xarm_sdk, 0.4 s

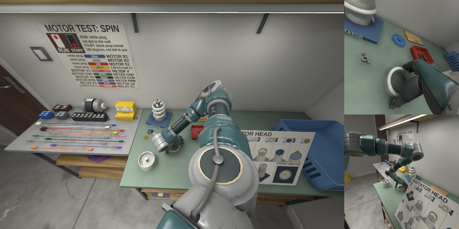R 312 -385 20, 0 -1 -100, -10 -99 1, 96, tips 15 -12 123, 21 105 124, 4 106 125, -13 107 122, -27 101 104. Base. Head -55 45. Camera 99 -72 692, 40 -58 -71, -82 -57 0
arm.set_servo_cartesian([312.4, -384.6, 19.9, 179.5, -0.3, -5.9])
arm.set_gripper_position(850)
arm.move_thumb(15.0, -11.9, 123.1)
arm.move_index(21.1, 105.5, 124.3)
arm.move_middle(4.0, 106.0, 125.1)
arm.move_ring(-12.6, 106.5, 121.6)
arm.move_little(-27.2, 101.2, 103.9)
base.move(0.0, 0.0, 0.0)
head.move(-55.0, 45.1)

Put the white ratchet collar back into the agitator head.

arm.set_servo_cartesian([312.6, -384.6, 20.0, 179.5, -0.3, -5.9])
arm.set_gripper_position(632)
arm.move_thumb(15.1, 4.1, 124.3)
arm.move_index(21.0, 89.0, 125.3)
arm.move_middle(4.0, 90.5, 125.0)
arm.move_ring(-12.5, 92.3, 121.7)
arm.move_little(-27.3, 91.7, 108.2)
base.move(0.1, 0.0, 0.0)
